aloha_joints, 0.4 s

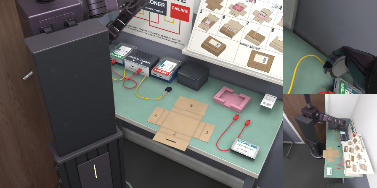R joints 61 64 -121 93 -20 -14 103, 406 -295 77, 0 0 -100, 92 39 0, 20, tips 13 25 104, 19 57 105, 5 57 105, -9 35 47, -18 35 43. Torso joints 852. Base. Camera -996 261 1138, 65 -37 -66, -51 -86 -1
[1.069, 1.113, -2.106, 1.621, -0.345, -0.238, 1.793, 0.24, 0.013, 0.025, 0.104, 0.019, 0.057, 0.105, 0.005, 0.057, 0.105, -0.009, 0.035, 0.047, -0.018, 0.035, 0.043, 0.852, 0.000, 0.000, 0.000]

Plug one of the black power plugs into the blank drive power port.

[0.708, 1.109, -1.669, 1.368, -0.554, 0.032, 1.780, 0.06, 0.014, 0.046, 0.095, 0.018, 0.046, 0.102, 0.005, 0.046, 0.101, -0.009, 0.035, 0.048, -0.018, 0.035, 0.043, 0.852, 0.000, 0.000, 0.000]
